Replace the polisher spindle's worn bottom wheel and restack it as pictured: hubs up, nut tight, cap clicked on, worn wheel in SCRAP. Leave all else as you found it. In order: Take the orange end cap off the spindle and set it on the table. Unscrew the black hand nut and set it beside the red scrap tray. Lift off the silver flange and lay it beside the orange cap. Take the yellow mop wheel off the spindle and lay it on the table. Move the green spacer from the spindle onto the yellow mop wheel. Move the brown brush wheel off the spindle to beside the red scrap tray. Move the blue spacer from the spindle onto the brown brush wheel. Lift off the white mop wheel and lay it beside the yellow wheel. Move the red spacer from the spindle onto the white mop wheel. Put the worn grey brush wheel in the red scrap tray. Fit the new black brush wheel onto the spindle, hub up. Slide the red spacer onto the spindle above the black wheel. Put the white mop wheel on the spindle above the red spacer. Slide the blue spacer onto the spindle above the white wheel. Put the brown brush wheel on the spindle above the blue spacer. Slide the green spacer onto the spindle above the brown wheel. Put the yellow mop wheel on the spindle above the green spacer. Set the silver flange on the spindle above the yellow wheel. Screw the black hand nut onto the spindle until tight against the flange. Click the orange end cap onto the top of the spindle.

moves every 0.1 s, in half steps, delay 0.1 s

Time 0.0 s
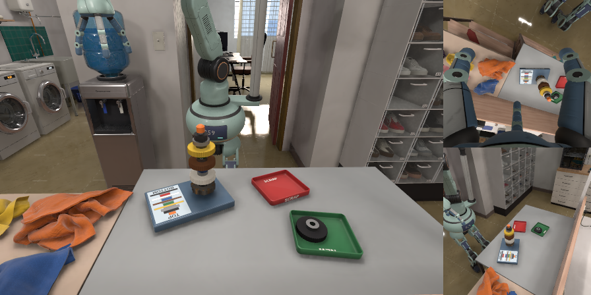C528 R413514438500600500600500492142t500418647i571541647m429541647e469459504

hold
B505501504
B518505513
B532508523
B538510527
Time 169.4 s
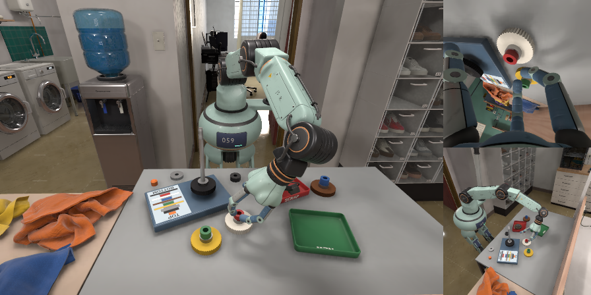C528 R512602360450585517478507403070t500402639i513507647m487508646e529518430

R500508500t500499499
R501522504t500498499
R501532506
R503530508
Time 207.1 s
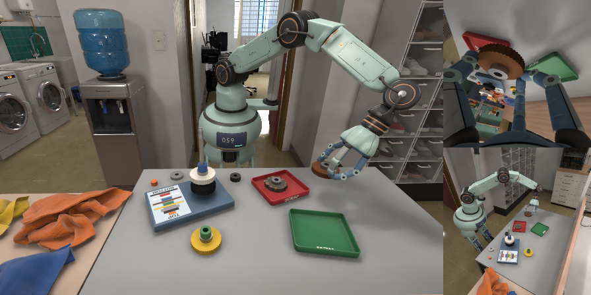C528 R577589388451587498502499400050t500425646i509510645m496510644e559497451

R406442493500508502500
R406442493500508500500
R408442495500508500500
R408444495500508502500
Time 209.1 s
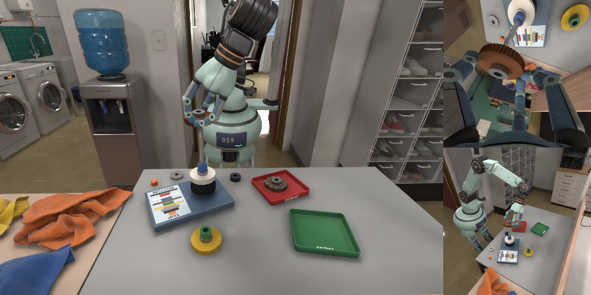C528 R485547383451587511479500402050t500425646i509510645m496510644e514469460

R500502500
R503514506498500500500
R504526512494500499500
R504528512
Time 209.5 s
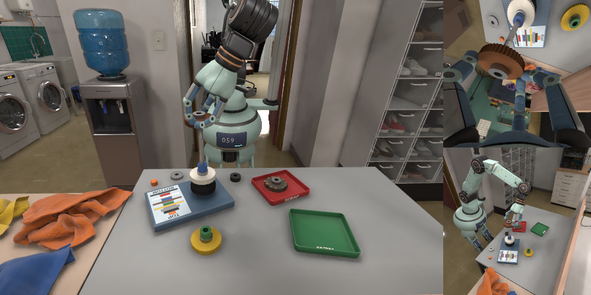C528 R485550384451587510479499402050t500425646i509510645m496510644e514469460

R501526506
R500528500
R500534500
R500538502
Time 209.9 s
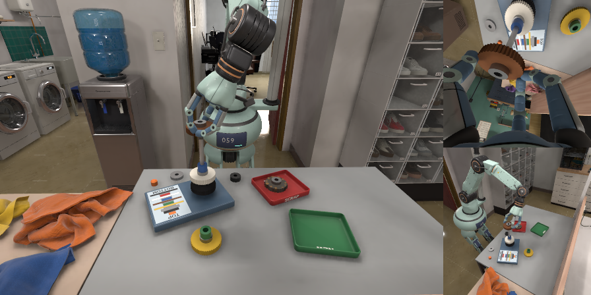C528 R485556385452587508479497402050t500425646i509510645m496510644e514468461

R500534500
R500520500
hold
hold
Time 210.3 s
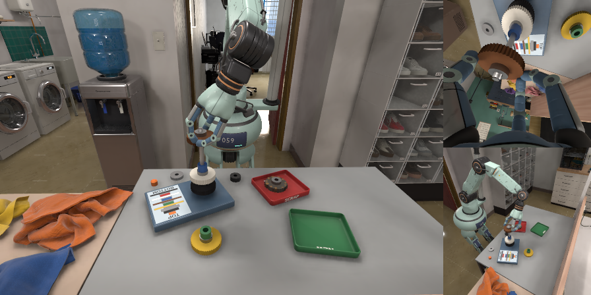C528 R485562385452587508479498402050t500425646i509510645m496510644e514470459

hold
R500516500
R500536498
R500554498
R500564500
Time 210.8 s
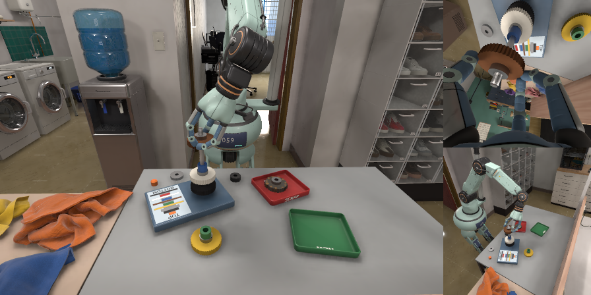C528 R485566385452587508479498402050t500425646i509510645m496510644e514471457

R500562500
R502550500
R500534500
R500520500
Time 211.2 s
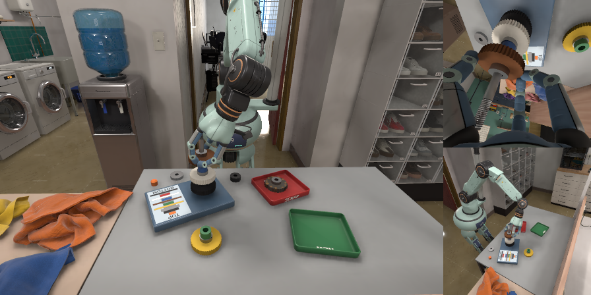C528 R485579385452587508479498402051t500425646i509510645m496510644e515476453

hold
hold
hold
R500500500
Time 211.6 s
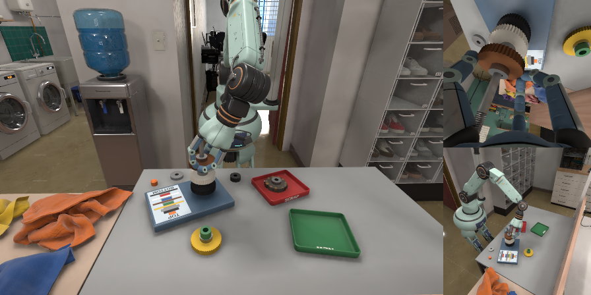C528 R485581385452587508479498402051t500425646i509510645m496510644e515477452

Rt500499501i503502500m495503500
Rt500496500i504502500
Rt500496500i505502500m495503500
Rt500494498i504501500m495503499
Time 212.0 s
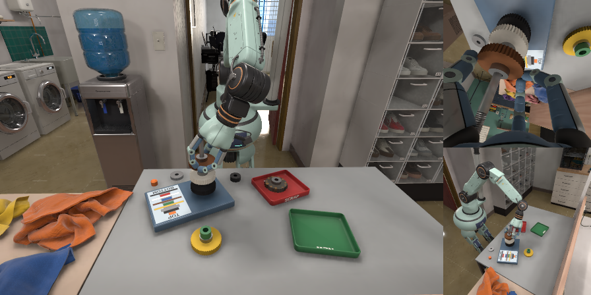C528 R485581385452587508479498402055t500423646i511512645m494511644e515477452

Rt500494498i500499500m496501500
Rt500495499i499497501m497498502
Ri499496501m498495502
Rt500498500m499496502
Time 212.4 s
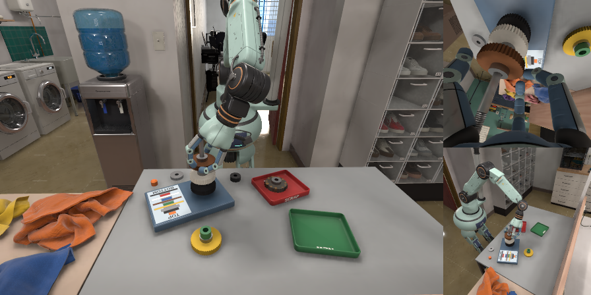C528 R485581385452587508479498402064t500415644i513511646m488512645e515477452

Rt500496499
Rt500496499i500497500
Rt500495498i500496500
Rt500495498i499495500
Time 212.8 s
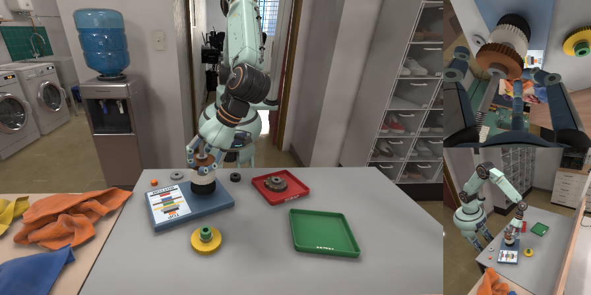C528 R485581385452587508479498402065t500411643i513509647m487509646e515477452

Rt500495498i499495500
R506494497t500495498i498495499
R517482492t500495497
R534466485t500497498i498497497
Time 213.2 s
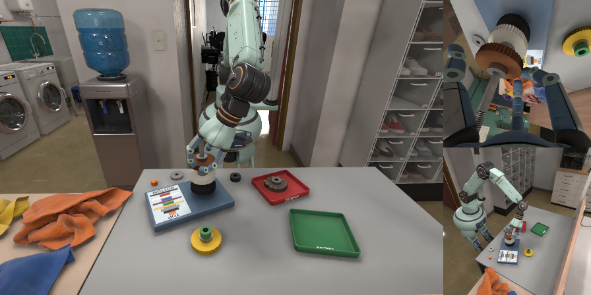C528 R486581384452587508479498402068t500404641i513507647m487509646e515477452

R550452483t500499499i498500498
R552454485i501503500m500499500
R541466488
R525478492i502502501
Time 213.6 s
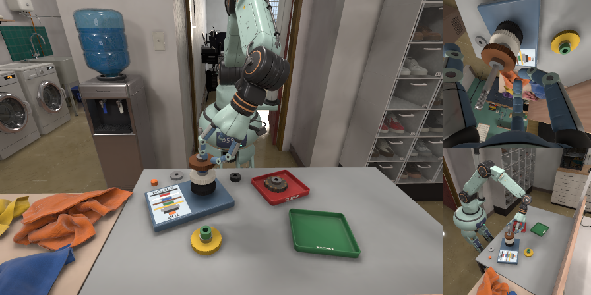C528 R495572381452587508479497402068t500402639i511505645m487509646e518476453

Ri501501501
hold
hold
R502514484499500492500t500525508i517510500m483509500
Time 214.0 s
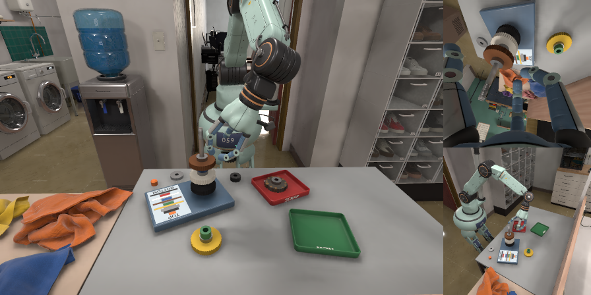C528 R498569380452587508479498402070t500402639i513507646m487508646e520476453

R503532463498500484500t500528508
R500552443495500477500t500525505
R497564432494500469500t500523500
R488570429493500465500t500521500
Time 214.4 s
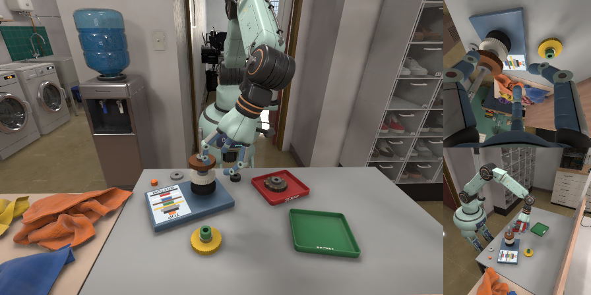C528 R499576373461592507478498402074t500429647i528516646m472516646e518481448

R478574430493500465500t500518499
R469576436493498467500t500513500
R464572442494498469500t500512500
R466556458494500473500t500512500
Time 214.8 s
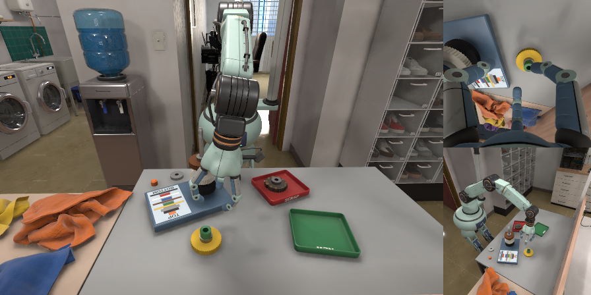C528 R495592358486599503478500402062t500453646i530517646m470517646e510497437

R472540472493500481500t500501499i497498499m503498499
R484520486t500504499i491495498m508495498
Rt500502500i498499500m501499500
Rt500508499i494497499m505497499
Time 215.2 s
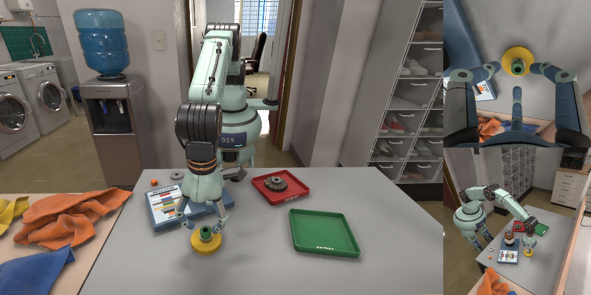C528 R490601352500600500478500402052t500461646i527515646m473516645e503508433

Rt500502500i505503501m495503501
R500502500t500503501i498499501m502499501
R500516500t500503501i498499501
R500532500
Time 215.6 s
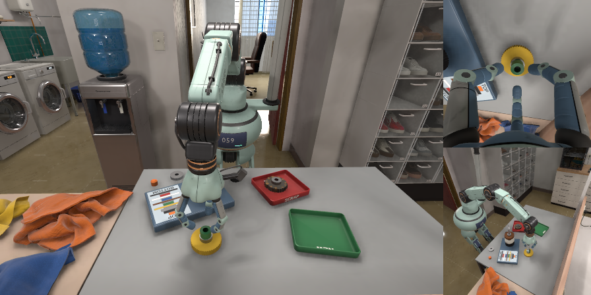C528 R490601352500600500478499402047t500466646i526515646m473515646e503508433

R500536500t500505500i496498500m504498500
R500532498t500505500i496498500m504498500
R500518500t500505500i496498500m504498500
Rt500505500i496498500m504498500
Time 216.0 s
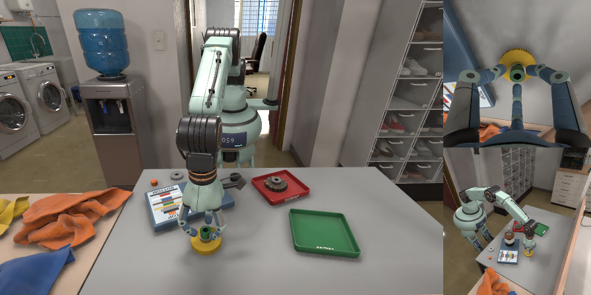C528 R490608351500600500478499402036t500472647i521512646m478513646e502511431

R500500500t500505500i496498500m504498500
Rt500505500i496497500m504498500
Rt500505500i496497500m504497500
Rt500505500i500499500m500499500
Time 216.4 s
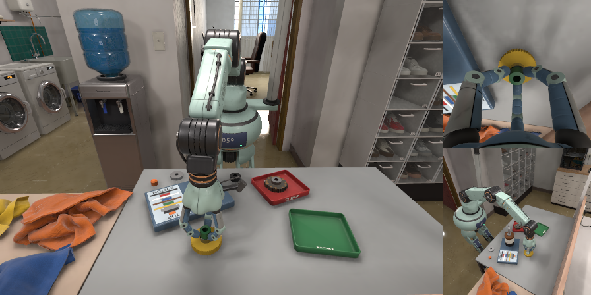C528 R490609352500600500478499402025t500478647i517510647m482510647e502512431

Rt500503499i495498498m504498498
Rt500507496i489494494m511494494
Rt500511494i483490490m517491491
R500496500t500512494m516491491
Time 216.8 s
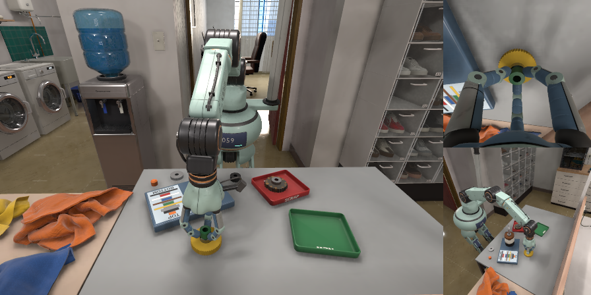C528 R490609352500600500478499402023t500480647i516510647m483510646e502512431

R500476500
R502452502m515492492
R504426512
R507408523
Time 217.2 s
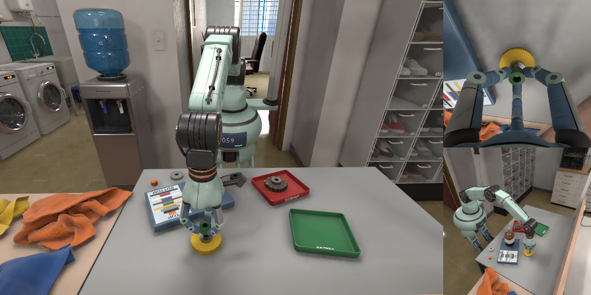C528 R490604352500600500478499402021t500481646i516509646m484509646e503509432

R511400533
R513400539
R514402540
R512404543
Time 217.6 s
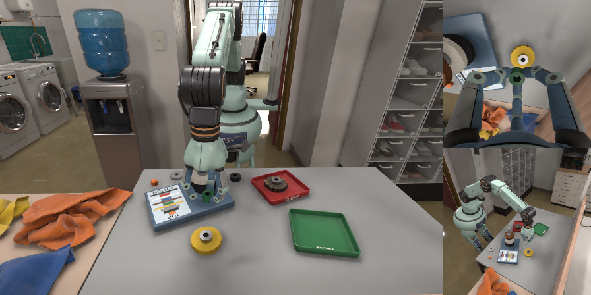C528 R492583358499600499478499402021t500481646i516509646m484509646e504492440

R507406548
R502412556
R492422570
R483434579
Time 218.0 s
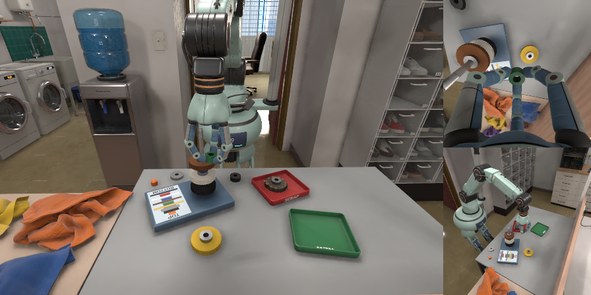C528 R494562369499600499478499402021t500481646i516509646m484509646e506476453

R473452584
R469468585
R471484571
R479494549
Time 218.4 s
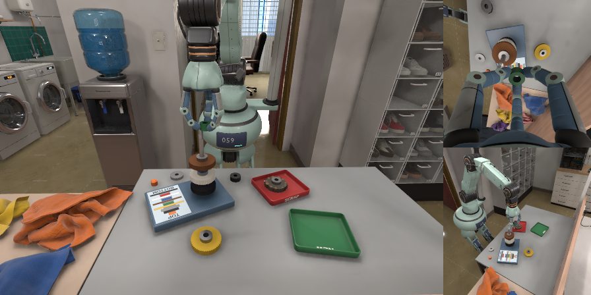C528 R489551387500600499478499402021t500481646i516509646m484509646e506463469

R487500524m516493492
R495500507502500500500
hold
R500500498502500500500
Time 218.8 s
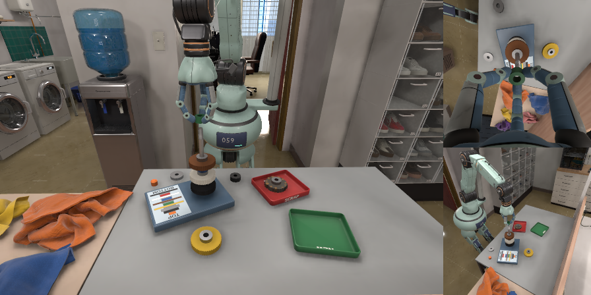C528 R486550393500600499478499402021t500481646i516509646m484510646e506460474

hold
hold
R502514498
R501524496
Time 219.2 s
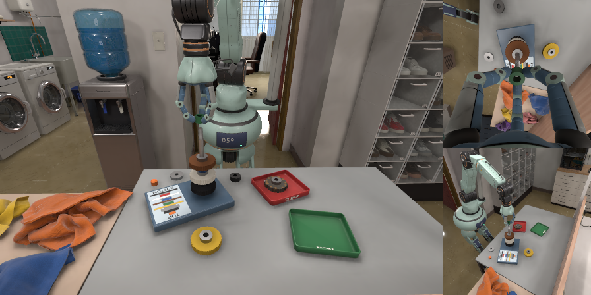C528 R486550393500600500478500402021t500481646i516509646m484510646e506460473

R500524498
R500520500
R500526500
R500534500
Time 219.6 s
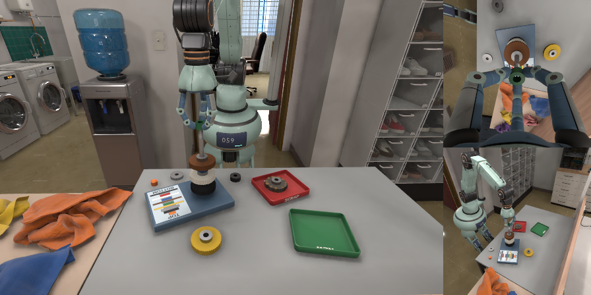C528 R486556393500600500478500402021t500481646i516509646m484510646e505462471

R500536500
R500532500
R500520500
hold
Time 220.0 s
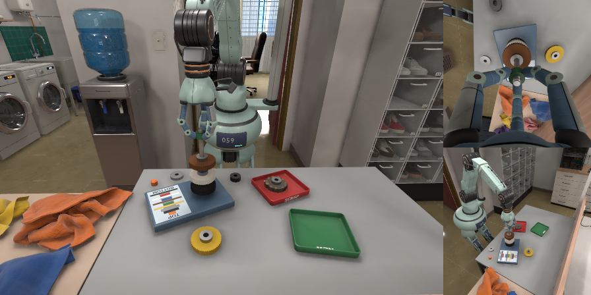C528 R486562393500600500478500402021t500481646i516509646m484510646e505463469

hold
hold
R500518500
R500538498
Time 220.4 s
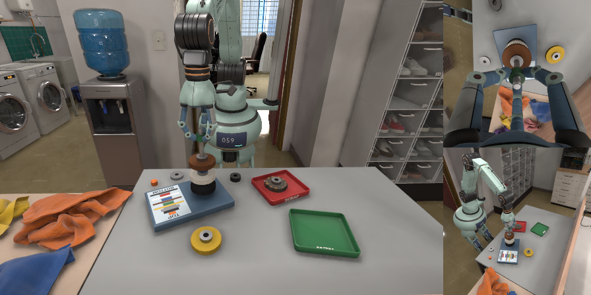C528 R486565393500600500478500402021t500481646i516509646m484510646e505463469

R500550498
R500550500
R502538500
R502524500
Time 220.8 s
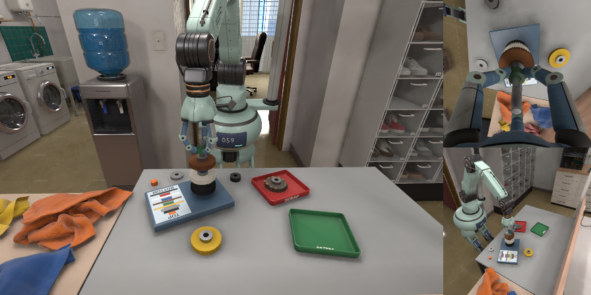C528 R486574393500600500478500402021t500481646i516509646m484510646e504466465

R500512500
hold
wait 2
R500498500t500506498i491495496m508497497
Rt500499500i499500500m501500500
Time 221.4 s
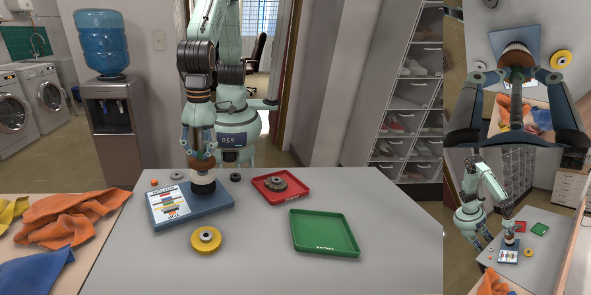C528 R486576393500600500478500402021t500481646i516509646m484510646e504467464

R500498500t500498500i502501500m498501500
R500494500t500496500i503502500m497502500
R500474500t500490500i510506500m491505500
R500450500t500478500i520512500m480511500
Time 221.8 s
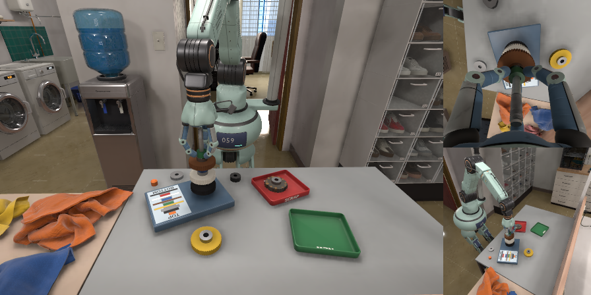C528 R486575393500600500478500402027t500478646i518510646m482511646e504466464

R500420500t500469500i528516500m472516500
R500404500t500477500
R502410498
R505428491
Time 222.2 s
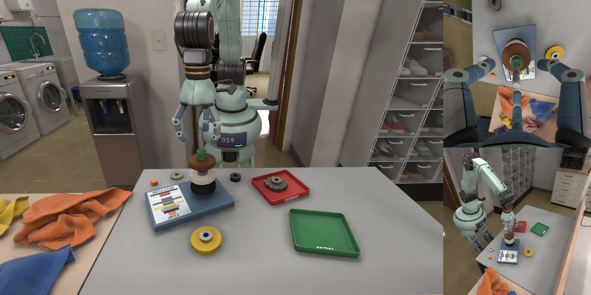C528 R486557393500600500478500402089t500446647i545526647m455526647e506461472

R512464472m498501500
R519500451
R523536432
R519562423
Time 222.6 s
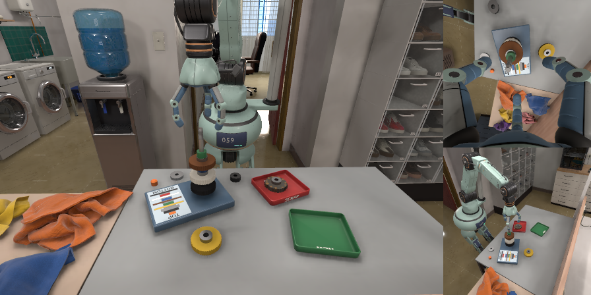C528 R489551387500600500478500402095t500445647i548528646m452528646e506463469

R512580428
R505590437
R502596443
R498598446
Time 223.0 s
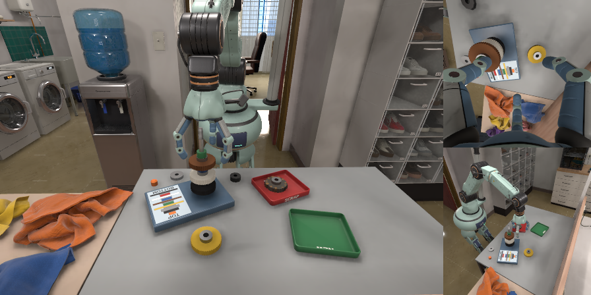C528 R491567372500600501478501402095t500445647i548528646m452528646e505476453

R497600448
R495600450
R495598450
R495594452
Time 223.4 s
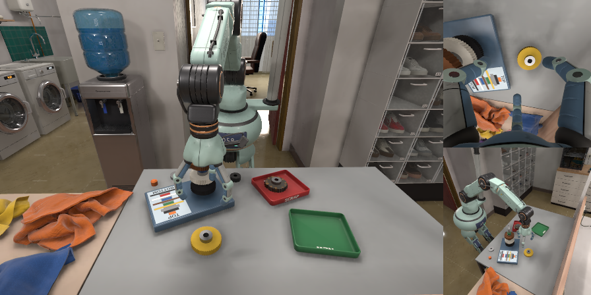C528 R491588360500600501478501402095t500445647i548528646m452528646e504493440

R497574464
R497552476
R498524488
R499508496
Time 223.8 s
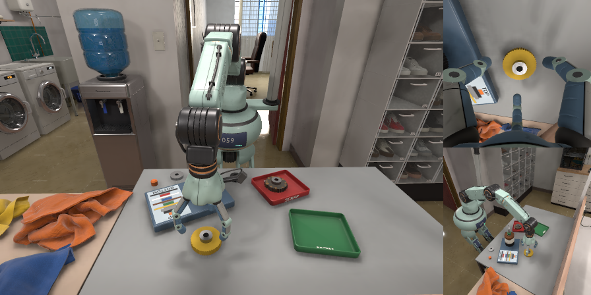C528 R490604352500600501478501402095t500445647i548528646m452528646e502509432

hold
hold
R500514500t500501500i499500500m501499500
R500528498t500506500i492496500m508495500
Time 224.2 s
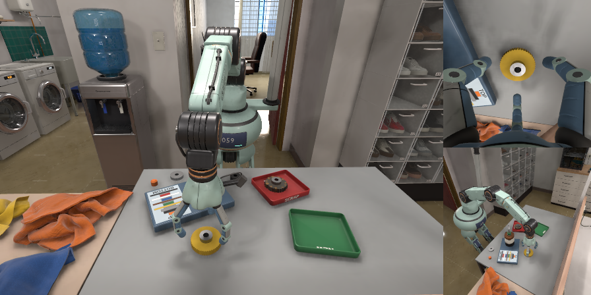C528 R490605352500600500478500402095t500445647i548528646m452528646e502510432

R500538498t500504500i497498500m503498500
R500538500t500508500i490494500m510494500
R500530500t500499500i501500500m499501500
R500518500t500498500
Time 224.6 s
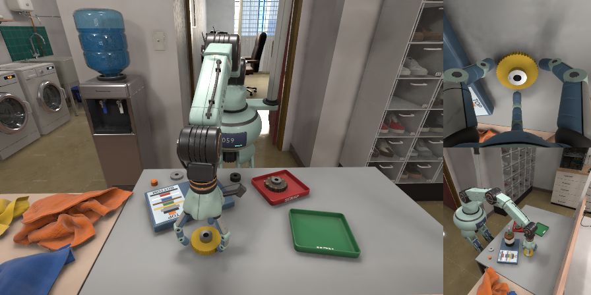C528 R490613352500600500478500402079t500451647i541524647m459523647e502514430

R500508500
hold
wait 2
Rt500505500i496498500m504497500
hold
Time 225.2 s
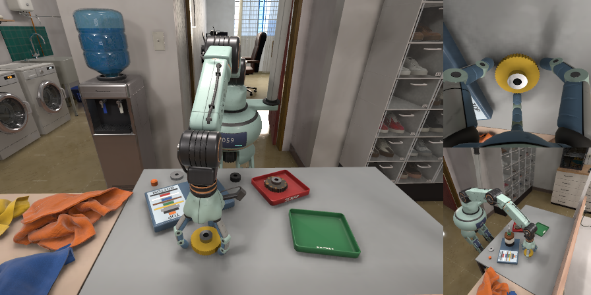C528 R490615352500600500478500402086t500448647i544525646m456526646e502516430

Rt500505500i496497500m504497500
Rt500505500i496497500m504498500
Rt500505500i496498500m504498500
Rt500505500i499500500m504498500
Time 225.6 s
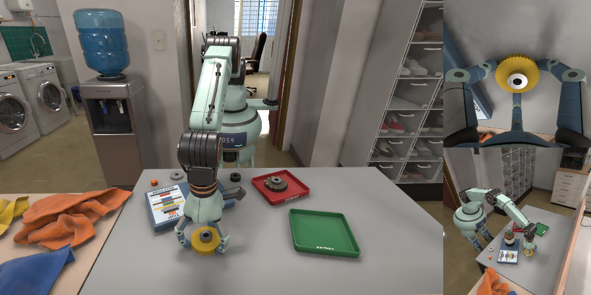C528 R490615352500600500478500402074t500455647i540523647m461522647e502516430

Rt500501500m501500500
Rt500508498i490494498m510494498
Rt500515497i479488495m519488495
Rt500521494i473484491m526485491
R500488500
R500468500
